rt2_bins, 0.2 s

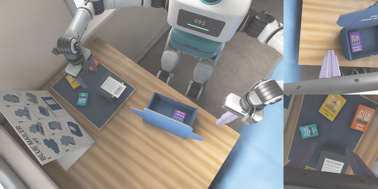R 528 -407 130, 0 0 -100, -100 1 0, 92. L 501 239 161, 24 -17 -95, -3 -98 17, 0. Base. Camera 778 39 932, -31 -19 -93, -42 91 -5

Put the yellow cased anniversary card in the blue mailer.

0 132 95 127 129 129 99 71 128 128 128 128 128 128 255 128 128 128
